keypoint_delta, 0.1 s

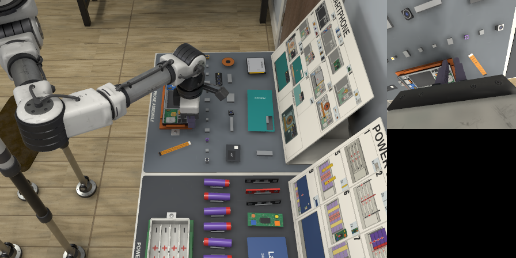R -39 897 727, -1 100 -1, -6 -1 -100, 15. Base. Camera 936, -3 79 61, 100 4 0

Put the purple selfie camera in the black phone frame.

R527500469501500500500500500 B500500500
